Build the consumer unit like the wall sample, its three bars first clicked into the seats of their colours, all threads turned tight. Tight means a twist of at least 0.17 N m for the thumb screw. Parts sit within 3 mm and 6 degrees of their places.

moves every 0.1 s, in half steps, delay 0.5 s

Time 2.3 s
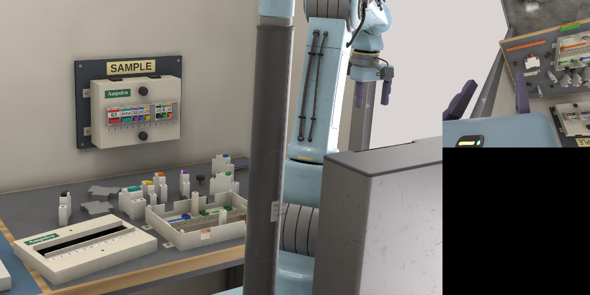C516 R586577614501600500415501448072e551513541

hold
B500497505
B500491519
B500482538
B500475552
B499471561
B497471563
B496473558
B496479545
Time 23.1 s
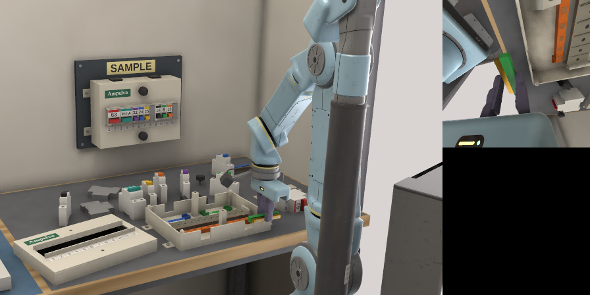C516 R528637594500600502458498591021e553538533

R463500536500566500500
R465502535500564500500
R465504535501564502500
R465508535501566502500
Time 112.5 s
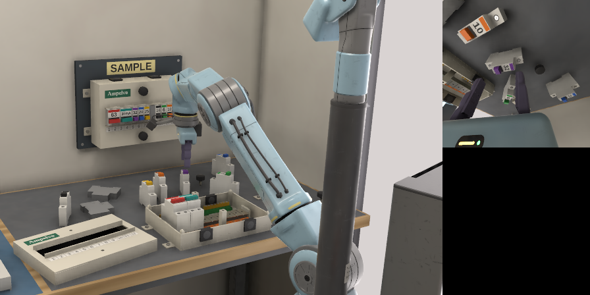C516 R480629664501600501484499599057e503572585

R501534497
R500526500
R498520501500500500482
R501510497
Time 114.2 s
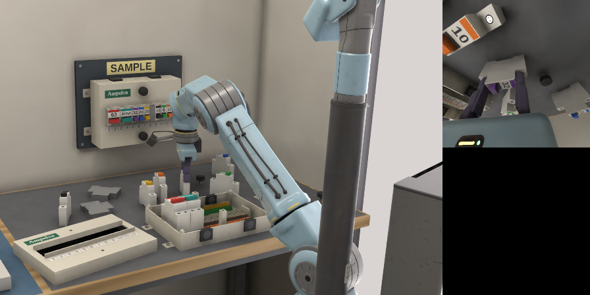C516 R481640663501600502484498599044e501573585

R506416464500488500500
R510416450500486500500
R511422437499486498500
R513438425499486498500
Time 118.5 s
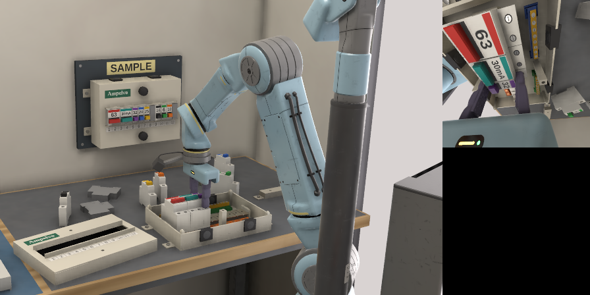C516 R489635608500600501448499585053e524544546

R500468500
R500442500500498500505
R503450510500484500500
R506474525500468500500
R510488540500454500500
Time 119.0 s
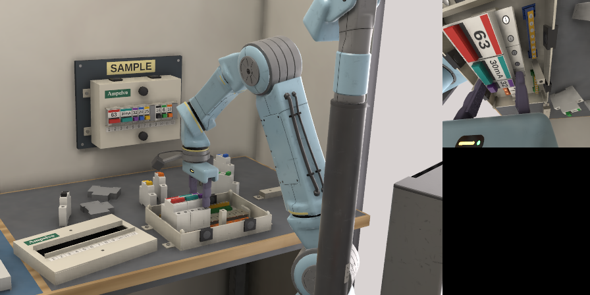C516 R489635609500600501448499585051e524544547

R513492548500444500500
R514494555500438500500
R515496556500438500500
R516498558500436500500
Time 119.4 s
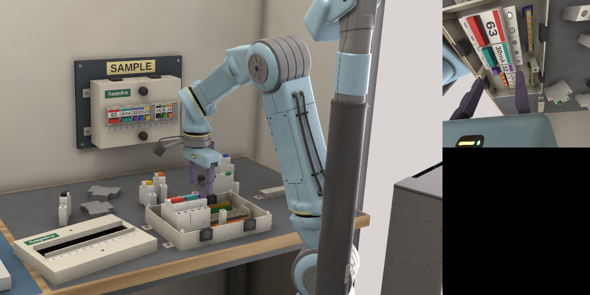C516 R489626611500600501438499578056e527543546

R515500559500436500500
R515498556501436502500
R516500558500436500500
R516500558500436500500
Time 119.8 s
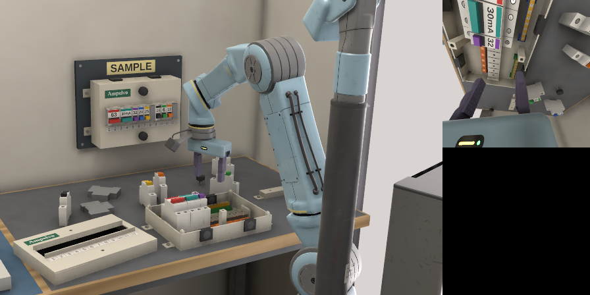C516 R492624621500600501413500549056e526544551

R513500557500436500500
R516500558501436502500
R516500558501436502500
R516500558501434502500
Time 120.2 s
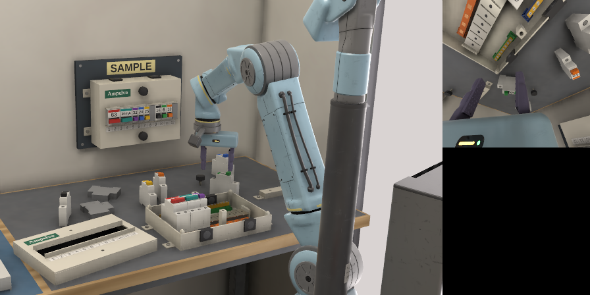C516 R496624635500600501400500497056e525548563

R515500556502434499500e501526544
R516500558502436499500
R515500559501436502500
R516500558501436502500
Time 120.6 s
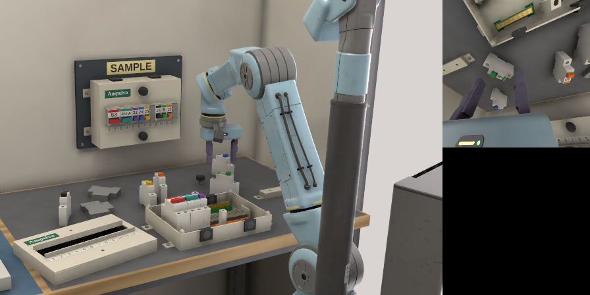C516 R500624648500600500413500451056e526552573

R515500556500436500500
R515500556500436500500
R516500558501436502500
R516502558501436502500
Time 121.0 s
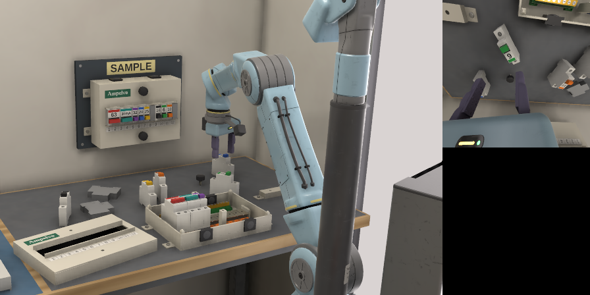C516 R503624659501600501441501419056e526557580

R516502558500436500500
R516504558500436500500
R516504558501436502500
R516508553501440502500
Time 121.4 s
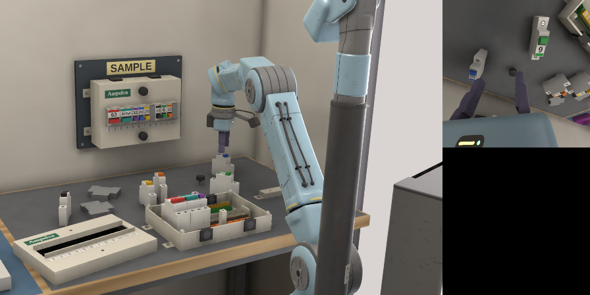C516 R507624673500600501492501400056e530566594

R512510547500448500500
R508516533502462499500
R505522520502476499500
R502512508500488500500
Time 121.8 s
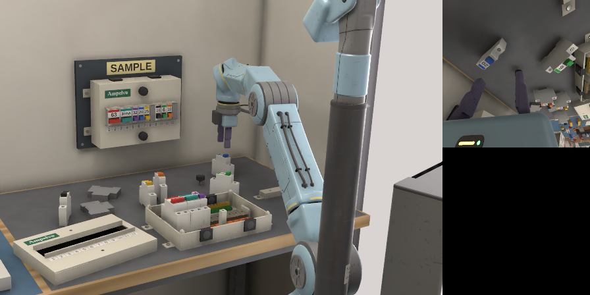C516 R510624684500600500534500406056e532574603

hold
hold
hold
R499522498
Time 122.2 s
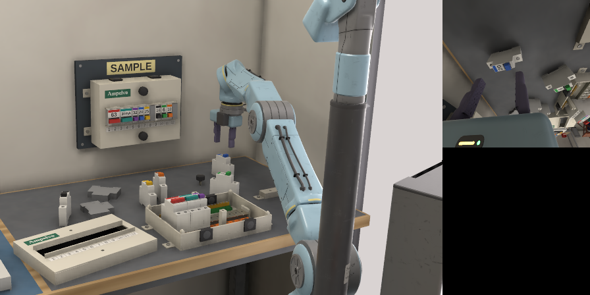C516 R513628692501600501565500424056e533589614

R499542498
R499546498
R500538500
R500526500
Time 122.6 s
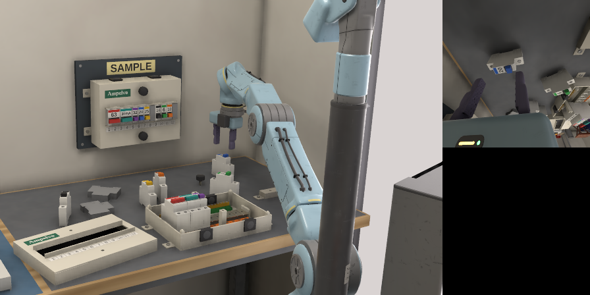C516 R513628693501600500566500425056e533590615

R500520500501498502482
R498510501
R498502504502500499500
hold
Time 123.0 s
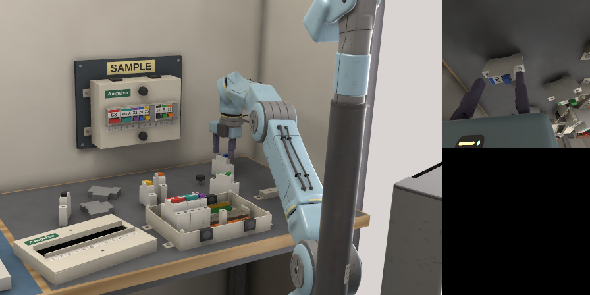C516 R513637693501600500566500425056e534588614

R498502501500500500500
hold
hold
R500502500500500500490
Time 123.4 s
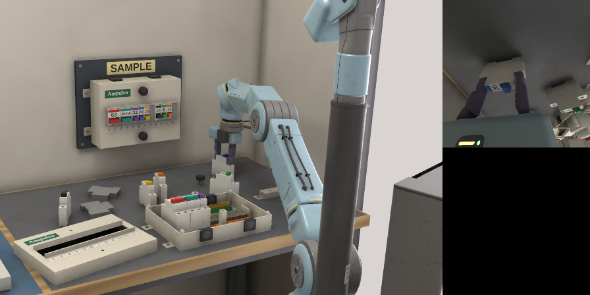C516 R512640693501600501566500425045e534588614

hold
hold
R500494500
R499482498
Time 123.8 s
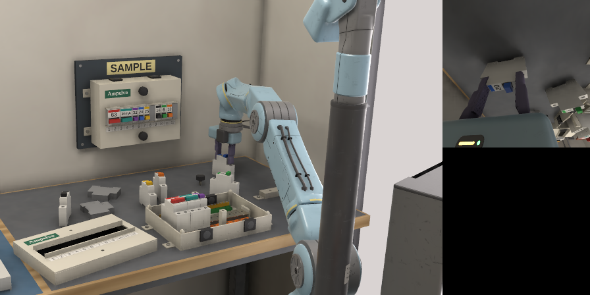C516 R512640693501600501566500425044e534588614

R499462494
R498444485500502500500
R497430467500504500500
R494426448500504500500
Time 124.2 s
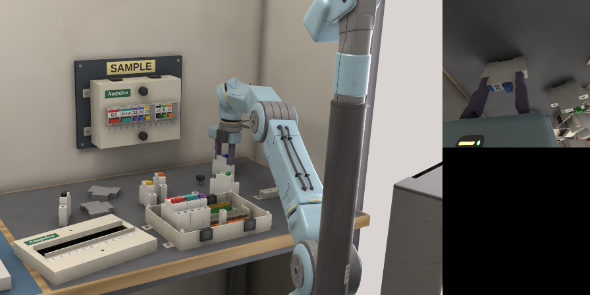C516 R512639693501600501566500425044e534588614

R492438428500504500500
R490456417500506500500
R488474407
R488484400500504500500
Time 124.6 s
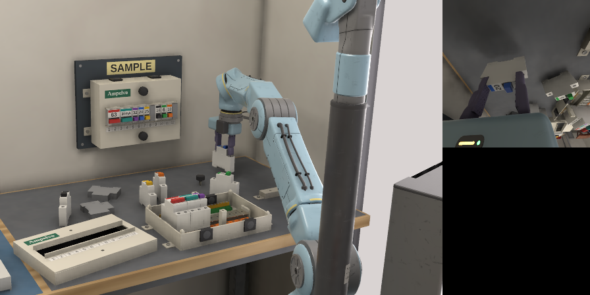C516 R512629689501600501565500424044e534583611

R488492400500506500500
R488496400
R488500400499504498500
R487500398499506498500
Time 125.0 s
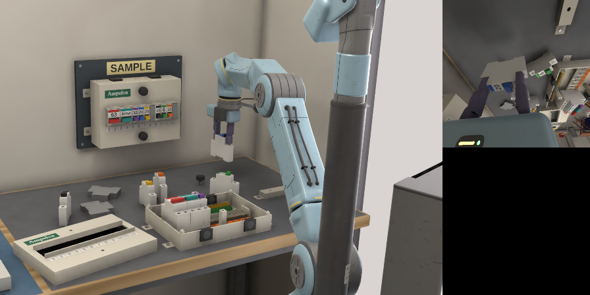C516 R509618672500600501563501422044e536564594

R488498400
R488498400498504501500
R490500401498504501500
R488502400500504500500
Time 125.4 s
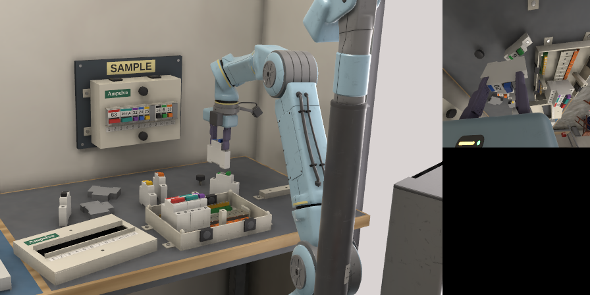C516 R507618650501600501560501420044e538551576

R490508401500506500500
R490516401500506500500
R492528416500504500500
R492542428500504500500
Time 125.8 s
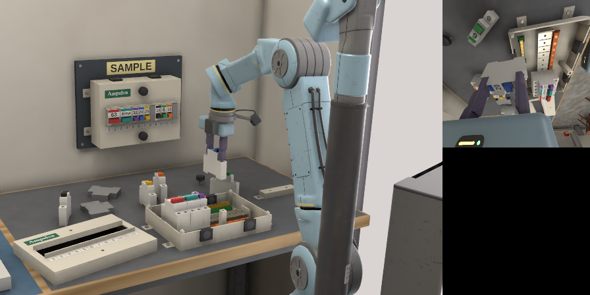C516 R504618628500600501557500418044e541543559

R495546456
R498540480
R500526496
hold
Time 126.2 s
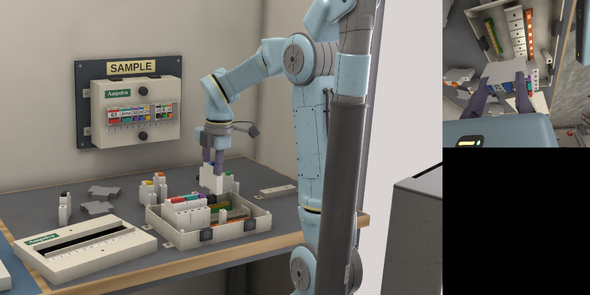C516 R502620610500600501554501416044e544540548

hold
hold
hold
R493506497500502500500
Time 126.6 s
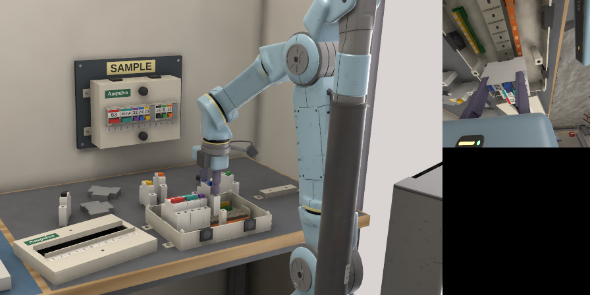C516 R501630602500600501553501415044e545539545

R490514495
R492518495
R497518499
R500518500498500501500
R500514500
R500514500
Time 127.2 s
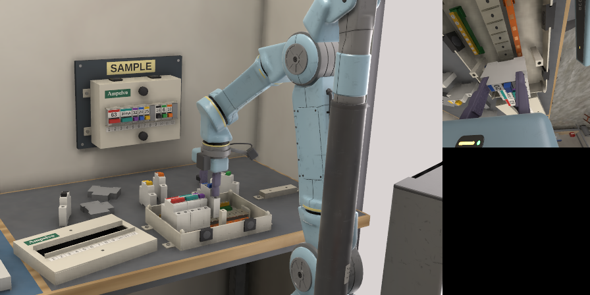C516 R500631602500600501552501415044e544540546

R500516500
R500522500
R500530500
hold
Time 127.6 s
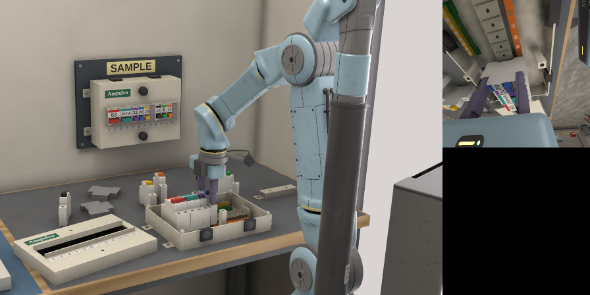C516 R499635601500600500552500415044e543540548

hold
R500516500
R500504500
R500500500
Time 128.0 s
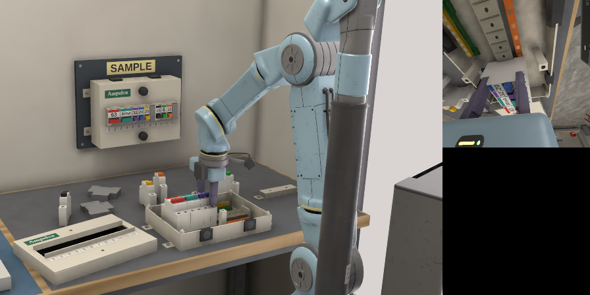C516 R499636601499600501552502415044e542540548

R500496500
hold
hold
hold
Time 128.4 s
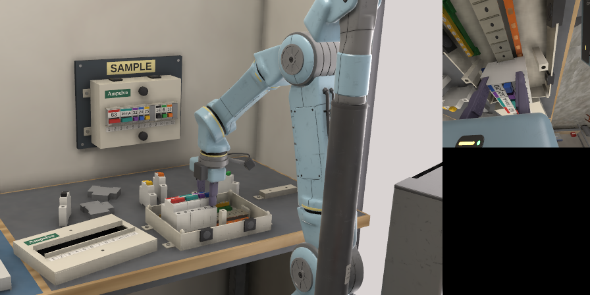C516 R499636601499600501552502415044e543540548

R502496499498500497510
R502496496499500498507
hold
hold
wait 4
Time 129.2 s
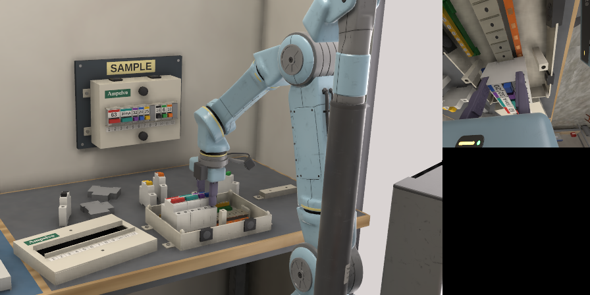C516 R499636601499600501552501415044e543540547

hold
R500470500
R495442503499500498505
R470446520500502500500
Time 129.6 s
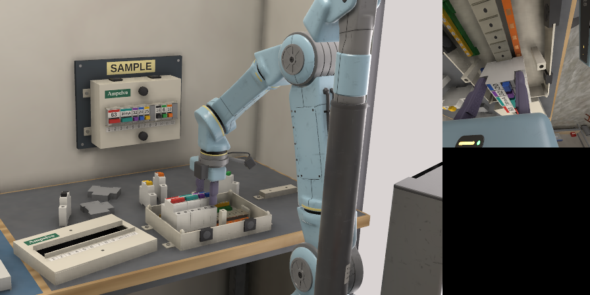C516 R499635601499600501552501415051e543540547

R440468543500504500500
R422486556500506500500
R417494559500506500500
R413500562500506500500
R412502563500506500500
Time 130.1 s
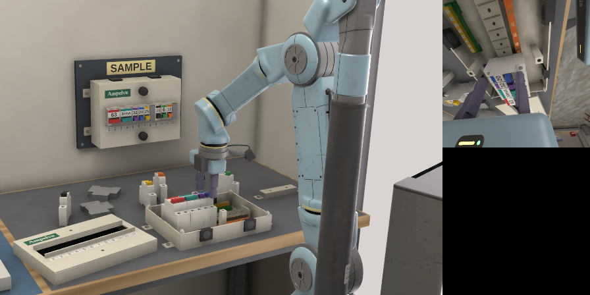C516 R498627601500600501552501415054e544540546

R416506558500504500500
R424510553500504500500
R447518539
R470524523501502502500
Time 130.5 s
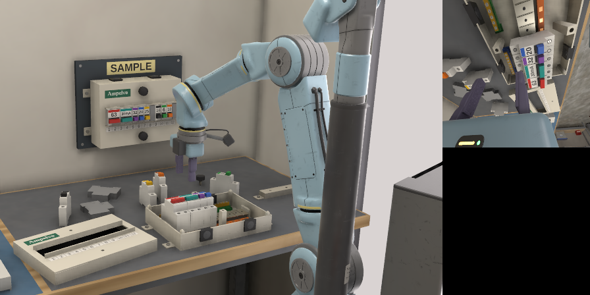C516 R484624612500600501549501413056e536543556

R489516509501502502500
R497506502
hold
hold
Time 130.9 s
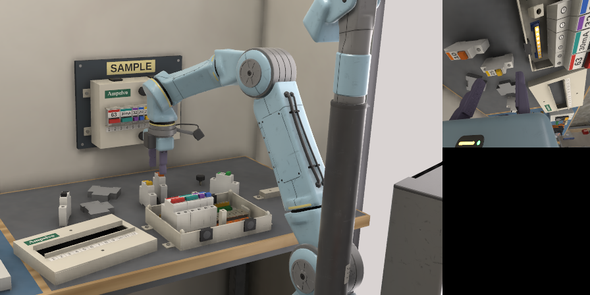C516 R466625625501600500546500411056e522552570

R500520500
R498540501500498500500
R498544501
R499538498
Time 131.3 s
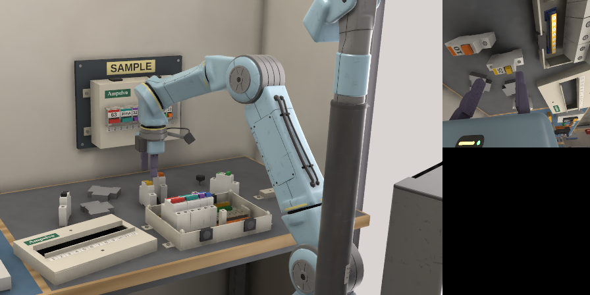C516 R462629628500600501545501410056e519555574

R502528499
R500520500500500500482
R499510503
R498504504
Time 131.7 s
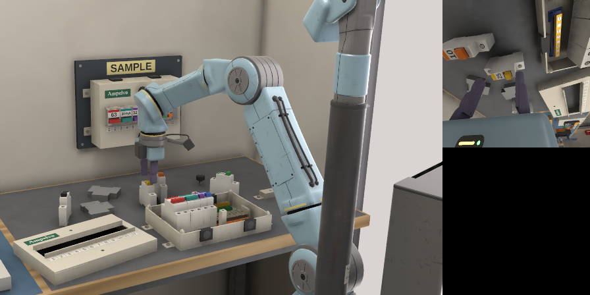C516 R462635628500600501545500411056e518557575

hold
hold
hold
hold
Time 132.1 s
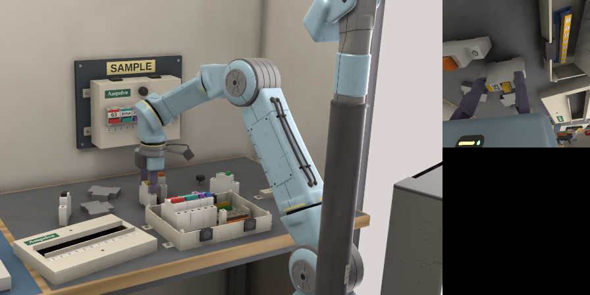C516 R462640628500600501545500411054e517558576

R500500500500500500490
hold
hold
R500492500
R502480499
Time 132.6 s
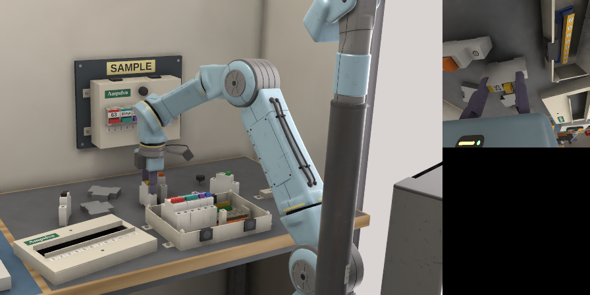C516 R461640628500600501545500411044e517558577

R507460496
R514442492500498500500
R522422487
R531410481500496500500
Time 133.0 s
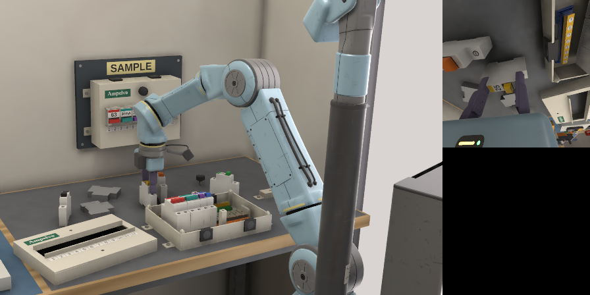C516 R462640628500600501545500411044e517558577

R539406479
R547412477500498500500
R558422468500496500500
R570434460
